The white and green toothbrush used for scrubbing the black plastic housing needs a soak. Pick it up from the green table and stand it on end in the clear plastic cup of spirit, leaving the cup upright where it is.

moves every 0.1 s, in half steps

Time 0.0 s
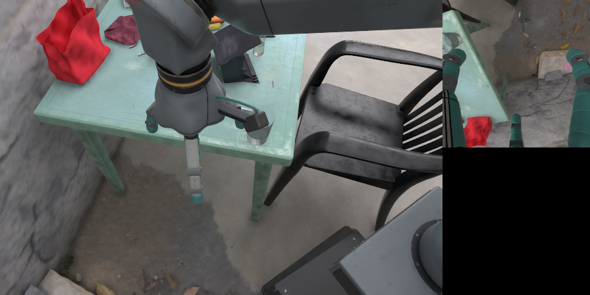C559 R490605310500600500416500446142t500418647i571541647m429541647e566534291

R502498501
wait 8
R503500504t500501500i499500500m501500500
R502506513500504500500t500512500i490494500m510494500
R503516524499510502500
R502528542499520502500t500511499i491495499m509495499
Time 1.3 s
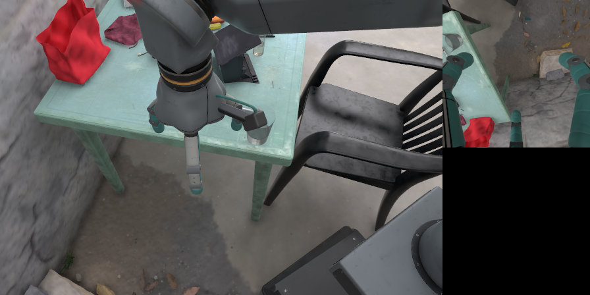C559 R490607312500600500414500449126t500429647i561535647m439535647e565534292

R502540560499528502500t500507499i491495499m509495499
R502550576498540504500t500506500i490495500m510495500
R501558587500550504500t500505500i490494500m510494500
R501560591499558506500t500505500i489494500m511494500
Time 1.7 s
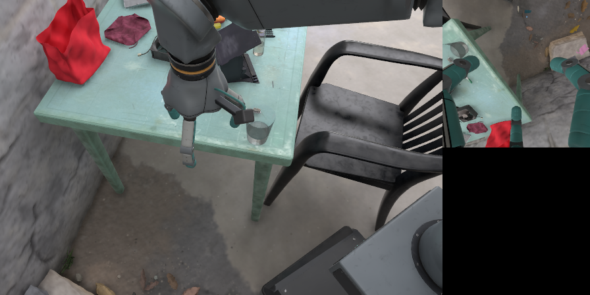C559 R490616325498600499404498472104t500437647i550529647m450529647e563536297

R501558591499562506500t500507500i490494500m510494500
R502554590499564506500t500508500i490494500m510494500
R501550587499566506500t500509500i490494496m510494496
R501548582499566506500t500509500i490494492m510494492
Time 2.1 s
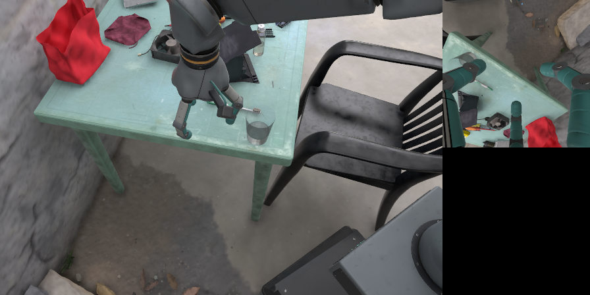C559 R489626341495600499401495511078t500447647i538522645m462522645e560540306

R502546581499564506500t500509500i489494488m511494488
R503546579500564504500t500510498i489494490m511494490
R502546576500564504500t500512493i491494494m509494494
R501546573499564506500t500512489i497498497m503498497
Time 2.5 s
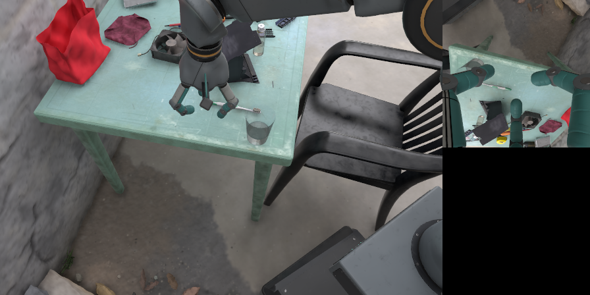C559 R489634353493600501410493544053t500458644i526515634m474515634e557545313

R503548574499564506500t500512489i497498499m503498499
R504550573499564506500t500510492
R504550573499566506500t500507498i496498498m504498498
R503552574499566506500t500505501i487493493m513493493
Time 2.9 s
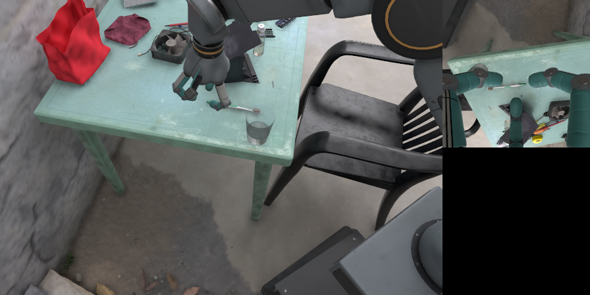C559 R489644368490599504438491578037t500472634i522513632m478513632e555551321

R503554574500564504500t500496502i499500500m501500500
R504558577500564504500t500498499i503502502m497502502
R504562577500564504500t500501498
R505568580499564506500
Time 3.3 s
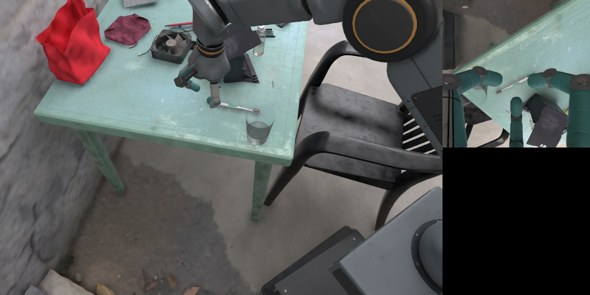C559 R490654381490599507473491596037t500472633i522513632m478513632e552560329

R505574584499564506500
R505580589501560507500
R504586590500556504500
R505590589500548504500
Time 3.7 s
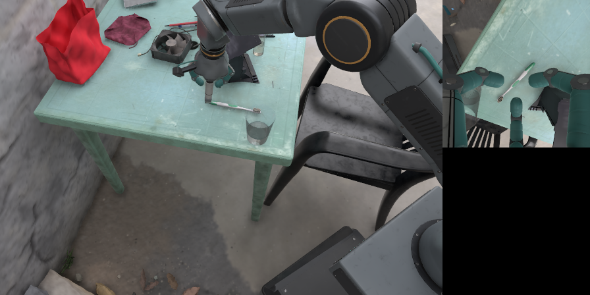C559 R490669397490599510509491599037t500473633i523514633m477514633e549574339

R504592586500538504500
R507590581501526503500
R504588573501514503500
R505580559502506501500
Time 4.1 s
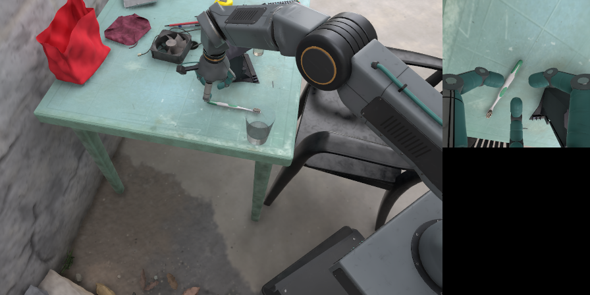C559 R491685411490599510525492597037t500473633i523514633m477514633e547594349

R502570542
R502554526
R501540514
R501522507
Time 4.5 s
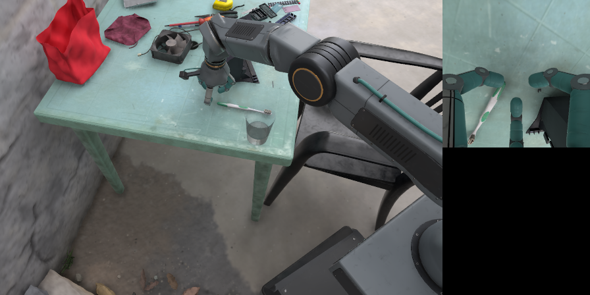C559 R491695415490599511525492597037t500473633i523514633m477514633e547609352

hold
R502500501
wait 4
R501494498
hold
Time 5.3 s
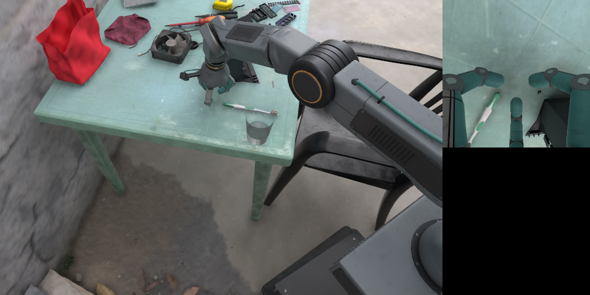C559 R491696416490599511525491597037t500473633i523514633m477514633e547611352

hold
R503496499
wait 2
R512498495496500498500
R523498492494500494500
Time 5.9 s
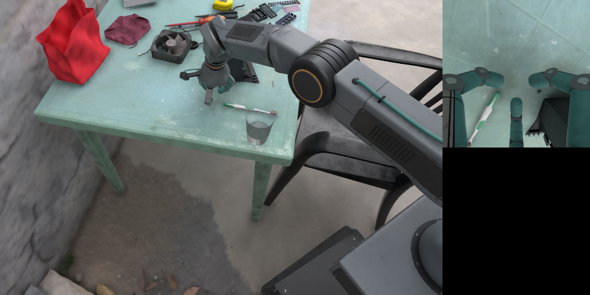C559 R491695416490599511525492597037t500473633i523514633m477514633e547610352

R537498490490502490500
R545500488486502488500
R556506485486500488500
R561514483488500489500
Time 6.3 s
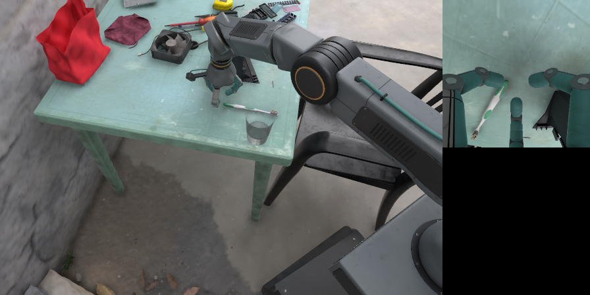C559 R498696413497600504525497597037t500473633i523514633m477514633e549609354

R553522485
R536530488496500495500
R520530493
R509524496
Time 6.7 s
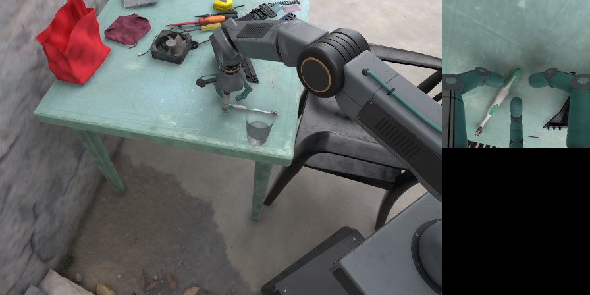C559 R505701411500600500525500597037t500473633i523514633m477514633e551607355

R505514498
hold
hold
hold
Rt500506500i496497500m504497500
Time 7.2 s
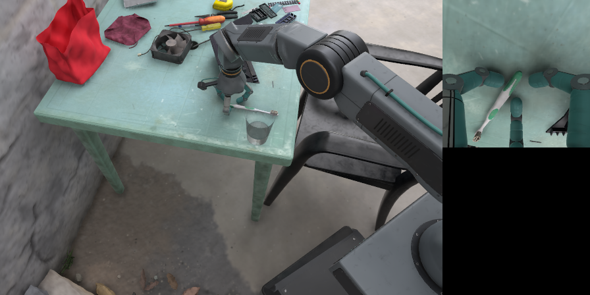C559 R506703411500600500525500597037t500473633i523514633m477514633e551608355

hold
R500498500i496497500m504497500
Rt500503500i496498500m504498500
Rt500503500i496498500m504498500
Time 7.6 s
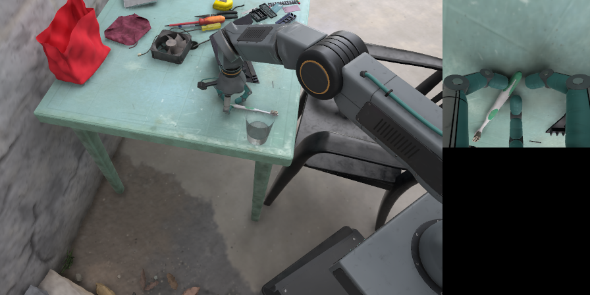C559 R506703411500600500525500597027t500479633i519511633m481511633e551608355

Ri496498500m505498500
Rt500503500i496497500m504497500
Rt500504500i496497500m504497500
Rt500504500i496497500m504497500
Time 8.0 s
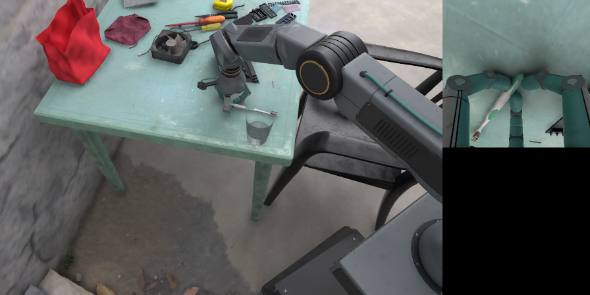C559 R506703411500600500525500597017t500483633i514508633m486508633e551608355

Rt500499500i499500500m505497500
Rm505497499
Rt500503498i497498498m503498498
Rt500508496i492495495m506496495
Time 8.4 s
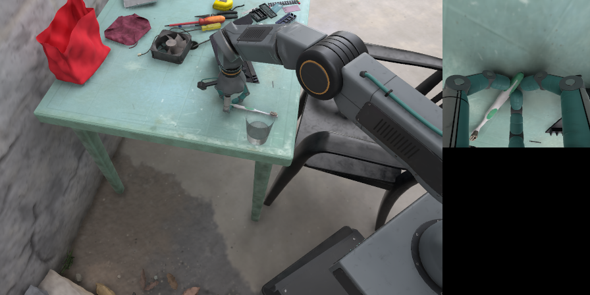C559 R506703411500600500525500597014t500482633i513508633m490507633e551608355

Rt500511493i488493491m509494491
Rt500511493i489492491m509492491
Rt500511494i492492494
Ri495492495m505491495
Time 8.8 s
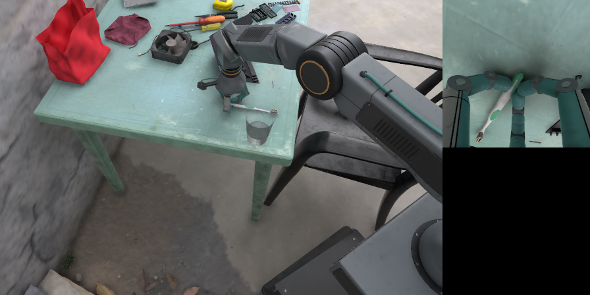C559 R506703411500600500525500597008t500484633i506507630m494507630e551608355

hold
Ri496491495m504490494
hold
R501496498
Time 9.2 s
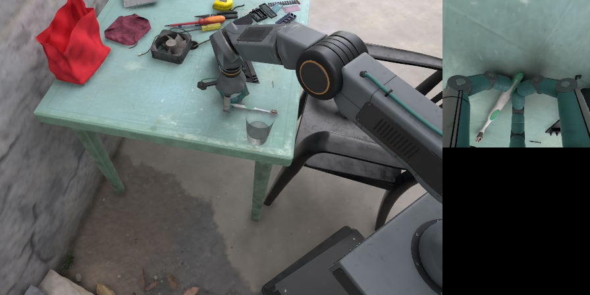C559 R506703411500600500525500597008t500484633i506507630m494507631e551608355

R502486496
R501472494t500511493i497491496m503489495
R499454488
R498442483
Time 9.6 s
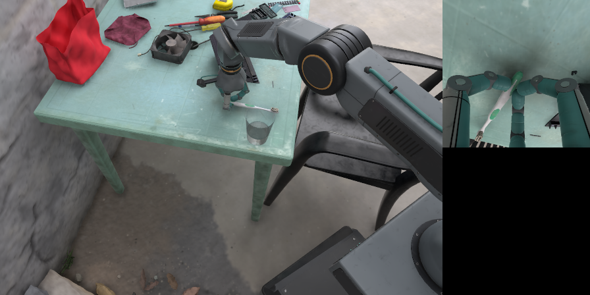C559 R506698410500600500525500597007t500483633i506507631m494507631e551604355

R496438482
R497444485t500512492i498490496m502489495
R498462492
R500480496
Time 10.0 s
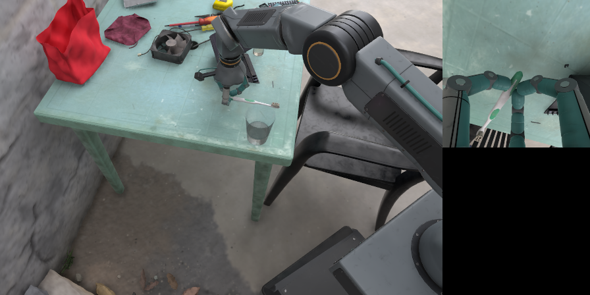C559 R505690408500600501525499597007t500483633i506506631m494507631e551596352

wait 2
Rt500513491i499490496m501489495
R503496499
R501484498500500504500
R502468496500498509500
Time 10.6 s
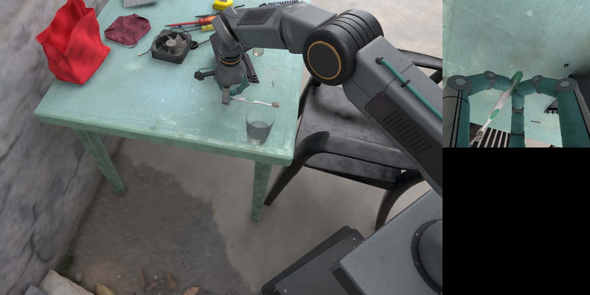C559 R505690408500600500525500597007t500483633i506506631m493507631e551595352

R506448497502498517500
R513432498502496522500
R518416501503494529500
R524406502503492536500
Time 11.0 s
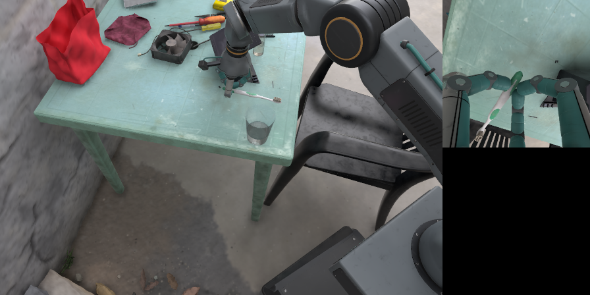C559 R505681408490600501523501597007t500483633i506506631m493507631e557582351

R527402501503492540500
R530402500505492541500
R529404497504492543500t500513490i500490496m501489496
R528408495504490543500
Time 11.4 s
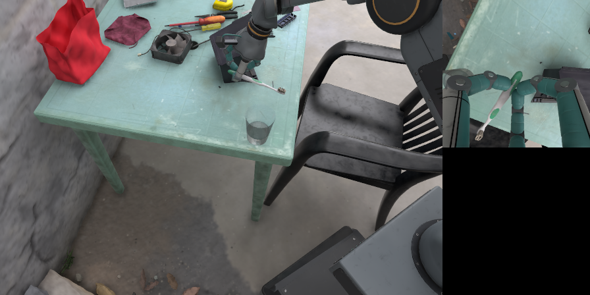C559 R509662408464593503517503599007t500483633i506506631m493506631e569565348

R528410490504490543500
R527412487504490543500
R526412482504490543500
R526414477504490543500
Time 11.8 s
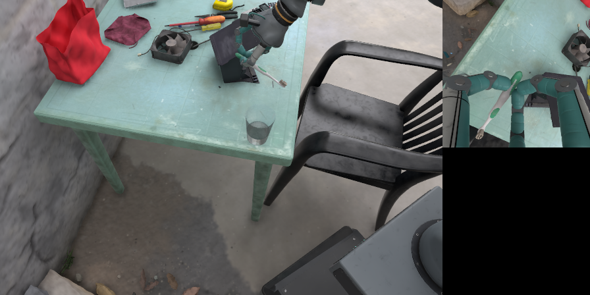C559 R513647406441581502510504599008t500483633i507506631m493506631e580554345

R524416468504490543500
R521420457503490545500
R517428439503490545500
R510442422504490543500
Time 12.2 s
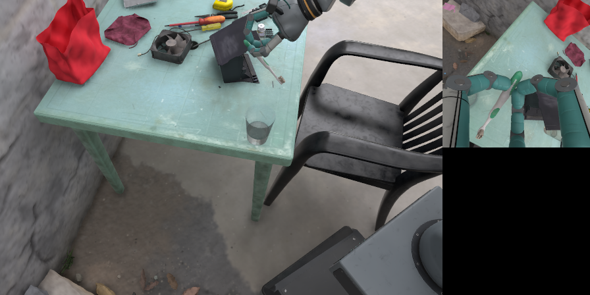C559 R516632399422563500504504600008t500483633i507506631m493506631e588546340

R502466408503490540500
R496490402502492538500
R491510411504494531500
R489524424503494524500
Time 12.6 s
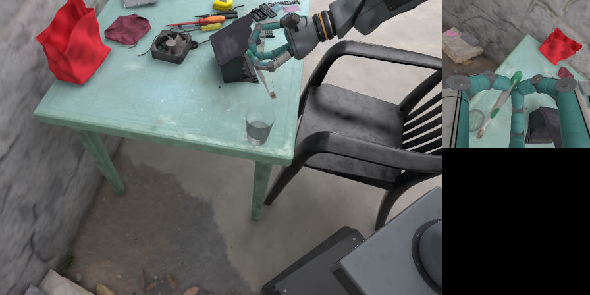C559 R516628382410544498499502600008t500483633i507506631m493506631e591542335

R490528442502494517500
R492528460501496512500
R496520478501498507500
R499510490
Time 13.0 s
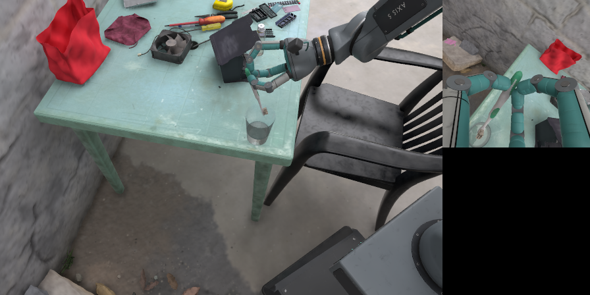C559 R514633374407536497496500600008t500483633i507506631m493506631e588544338

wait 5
R500500500
hold
hold
hold
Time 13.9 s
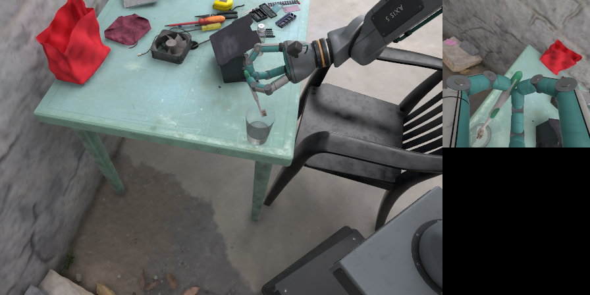C559 R514634374407535496496500600008t500483633i507506631m493506631e588544338

R505510498504498502500
R509522496510498503500
R512536495516498504500
R510546494520498504500
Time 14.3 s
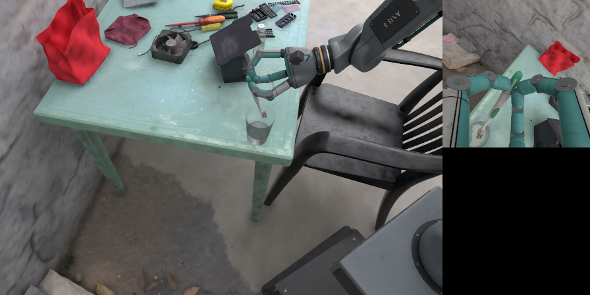C559 R515638374406534497495494600008t500483633i507506631m493506631e588546340

R509566496522496505500
R508584498520496504500
R506592497514498503500
R505590498
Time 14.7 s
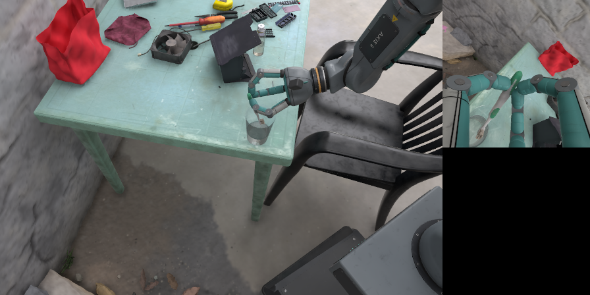C559 R516652373405532499493483598008t500483633i507506631m493506631e585556349

R504578497
R503564499
R501546498
R500532500
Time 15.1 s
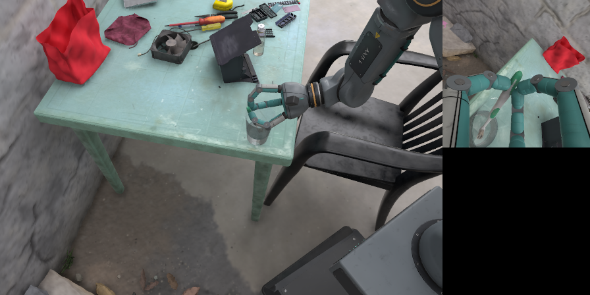C559 R516663373405532500494482598008t500483633i507506631m493506631e582566356

R500518500
hold
hold
hold
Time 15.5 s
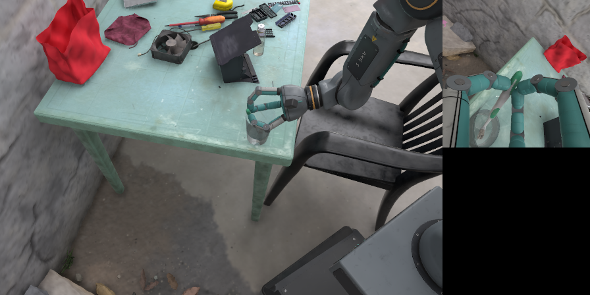C559 R516665373405532500494482598008t500483633i507506631m493506631e582568357

R501498498t500511492i498496498m502496497
R499498497t500504497i500497499m500497499
Rt500499500i501500500m499500500
R497498496t500496501i503501500m497501500
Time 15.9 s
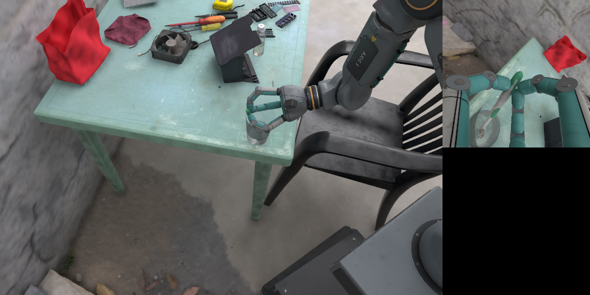C559 R516665373405532500494482598009t500482633i508507631m493507632e582568357

Rt500494501i505502500m495502500
R499496497t500483500i518509500m481509500
R501490498t500483504i521511506m478511505
R505480498t500488504i518509506m482509506
